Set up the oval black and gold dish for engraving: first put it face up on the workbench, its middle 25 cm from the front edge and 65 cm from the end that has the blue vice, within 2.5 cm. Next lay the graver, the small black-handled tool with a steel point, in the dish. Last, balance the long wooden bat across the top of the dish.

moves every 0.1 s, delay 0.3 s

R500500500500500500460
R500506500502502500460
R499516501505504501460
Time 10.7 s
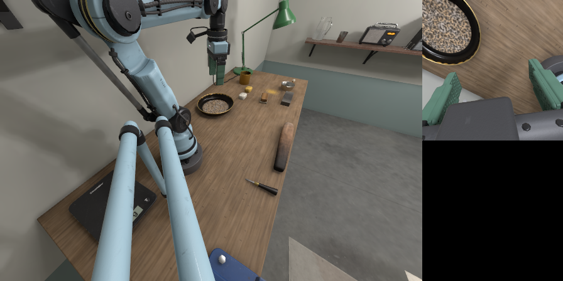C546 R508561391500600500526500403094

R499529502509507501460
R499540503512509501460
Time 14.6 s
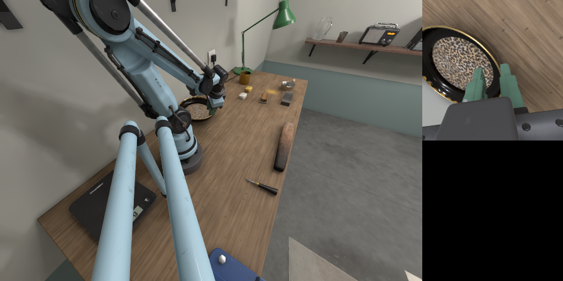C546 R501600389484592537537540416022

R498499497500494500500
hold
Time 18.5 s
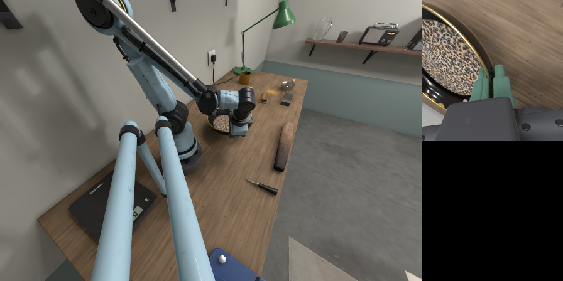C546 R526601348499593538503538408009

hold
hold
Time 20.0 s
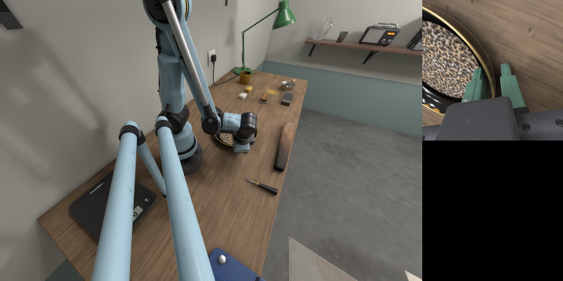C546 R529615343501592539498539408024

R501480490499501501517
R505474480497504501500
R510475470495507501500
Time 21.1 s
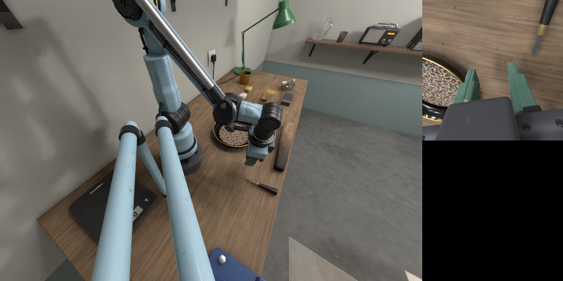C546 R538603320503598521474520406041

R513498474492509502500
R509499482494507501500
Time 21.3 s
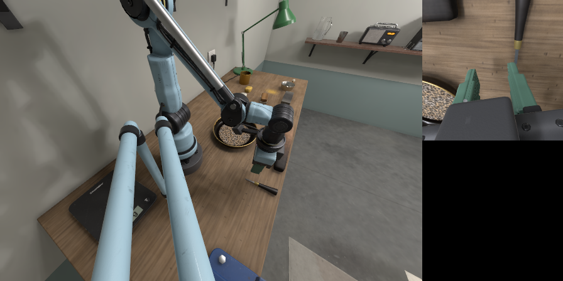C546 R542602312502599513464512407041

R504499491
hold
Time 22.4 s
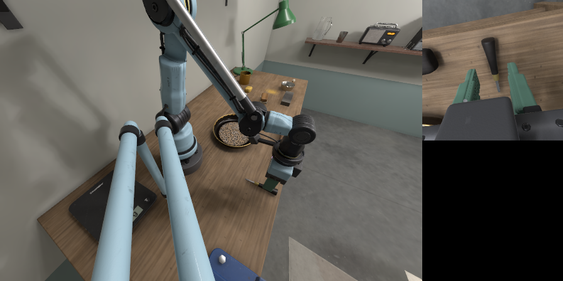C546 R550607300500600500450500413041

R500511500
R500504500
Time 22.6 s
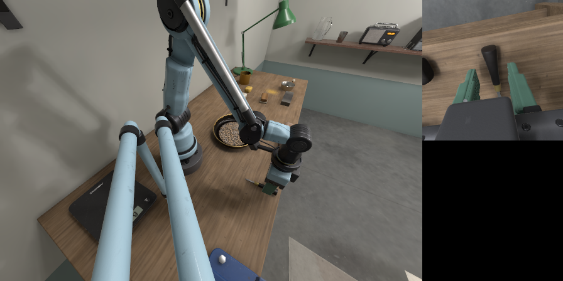C546 R551614299500600500450500413041

hold
R499500500500500500460
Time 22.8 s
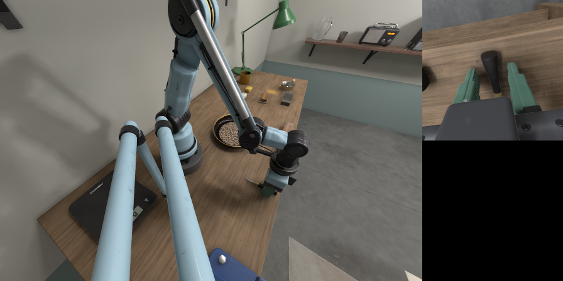C546 R551616299500600500450500413041

hold
R500500500
hold
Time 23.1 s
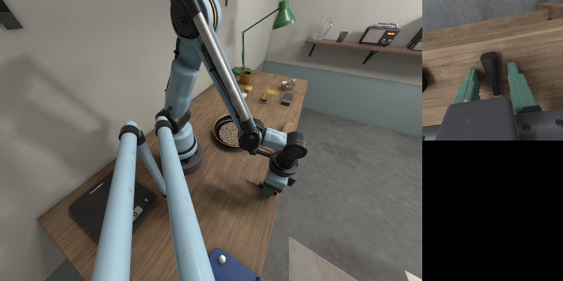C546 R551617299500600500450500413041

hold
hold
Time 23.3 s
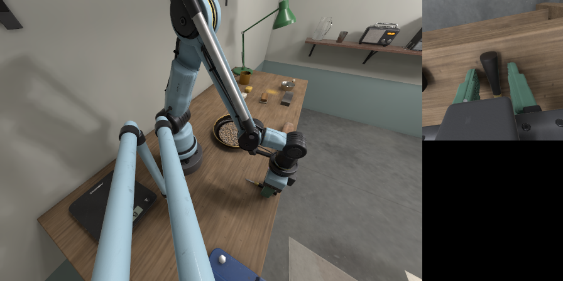C546 R550617299500600500450500413041

hold
hold
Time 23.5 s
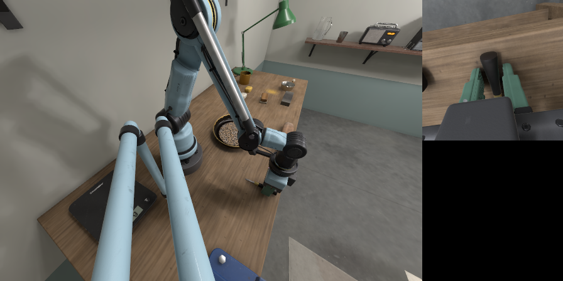C546 R551617299500600500450500413018

R500488500
R500475501
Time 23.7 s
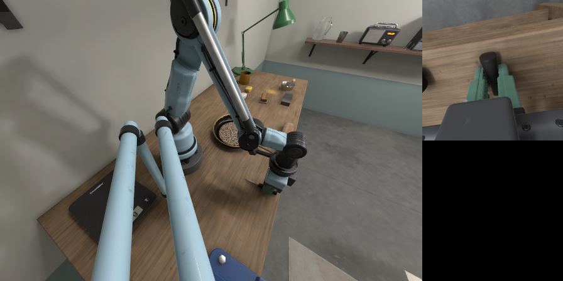C546 R551617299500600500450500413018

R499464504500498500500
R498462510500496500500
R495473526500491500500
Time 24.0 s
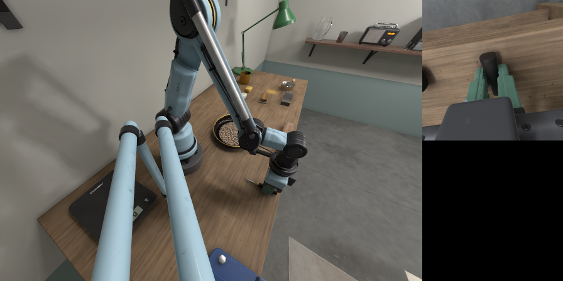C546 R551615299500600500450500413018

R491488543500485500500
R489498553500481500500
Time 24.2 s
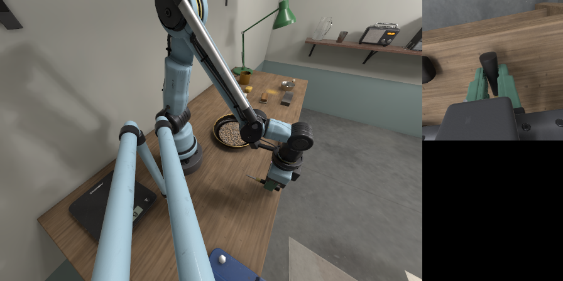C546 R551608300500600500451500413018

R489503555501480500500
R489505556501480500500
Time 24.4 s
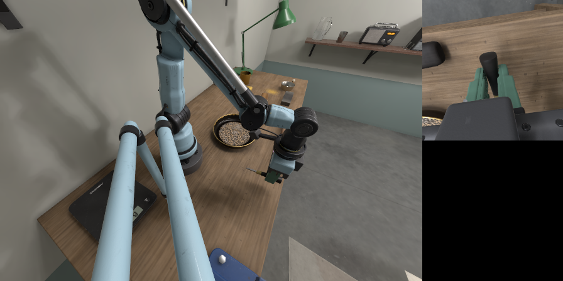C546 R549601307500600500458500409018

R489505557501480500500
R488505557501480500500
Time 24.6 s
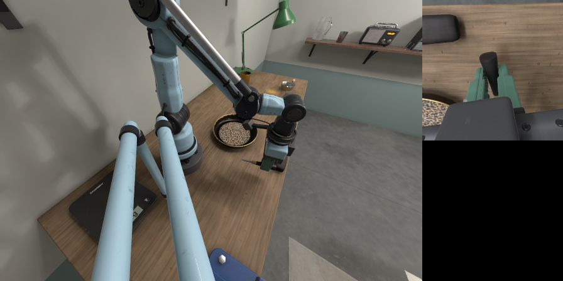C546 R547601318500600499471499404018

R488505556501480500500
R489505556501480500500
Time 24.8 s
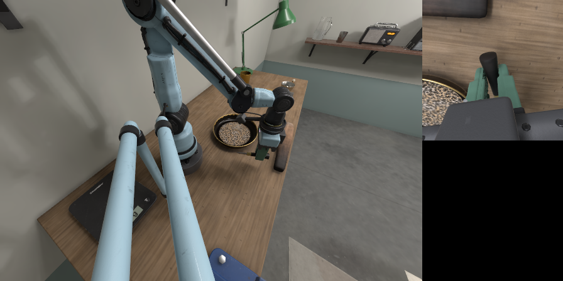C546 R545602329500600500485500401018

R489505556501480501500
R490504555501480501500
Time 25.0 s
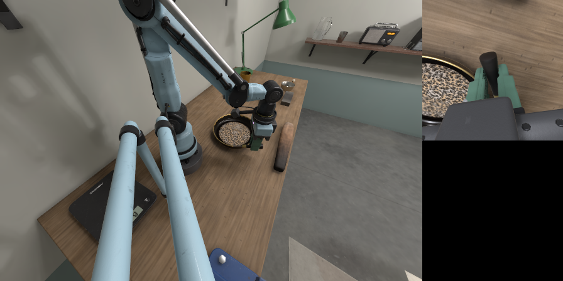C546 R542603340501600500499500400018

R490504551501482500500
R492503540501486500500
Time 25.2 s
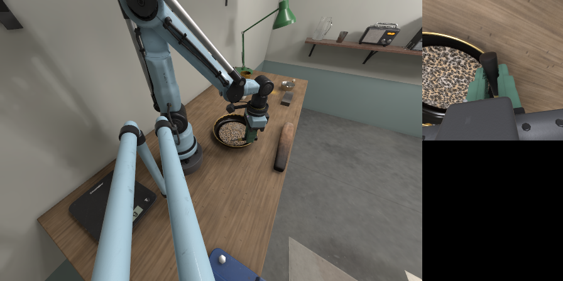C546 R541604349501600500509500400018

R494503527501490500500
R498501514
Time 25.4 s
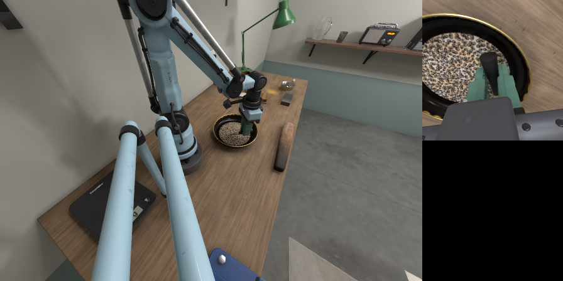C546 R539605360500600500523500403018

R499501506
hold
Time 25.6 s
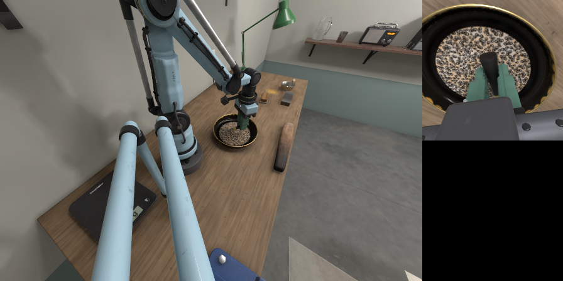C546 R536605370500600500535500406018

R500500500
hold
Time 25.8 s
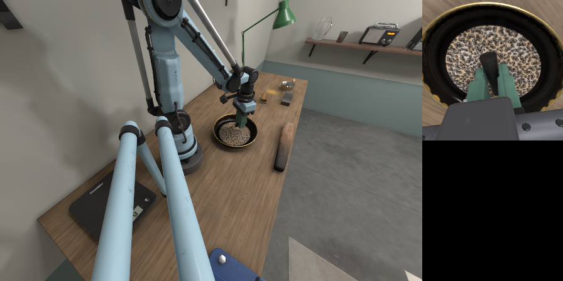C546 R536605372500600500538500407018

R501505500
R500516500
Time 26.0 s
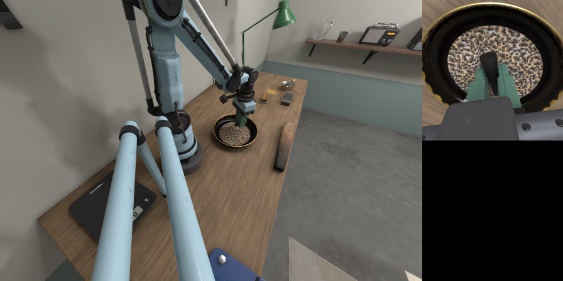C546 R536606372500600501537501407018

R500523500
R500523500
R500517500500500500520
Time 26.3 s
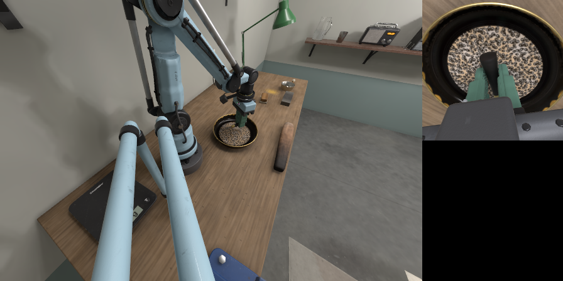C546 R536607372500600501537501407018

R500509500
hold
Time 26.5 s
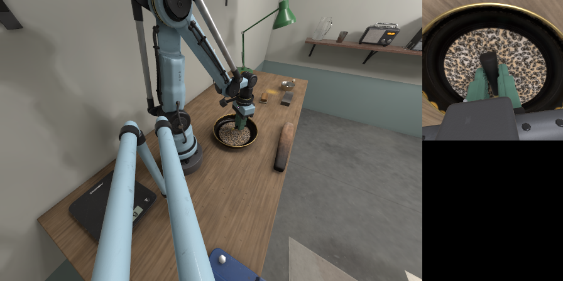C546 R536612372500600501537501407018

hold
hold
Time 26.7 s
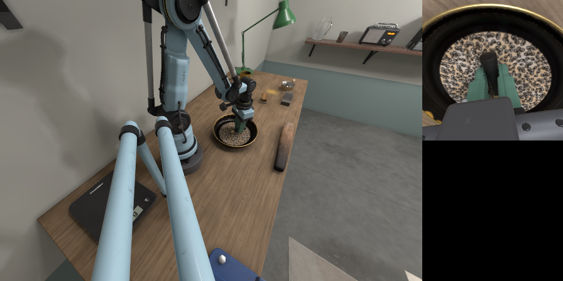C546 R536615372500600501537501407018

hold
hold
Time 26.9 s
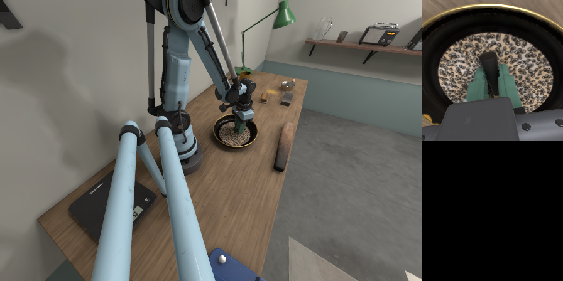C546 R536616372500600501537501407026

hold
R500487500
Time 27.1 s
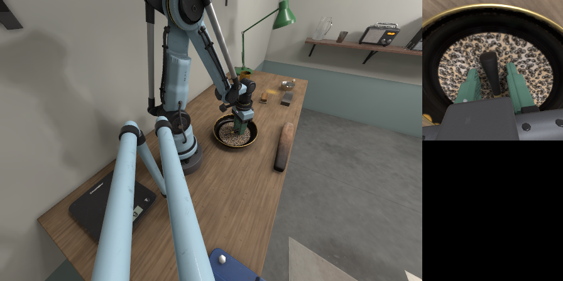C546 R536615372500600501537501407038

R502475499500499500539
R510465495500496500500
R520464491500491500500
R533475485500486500500
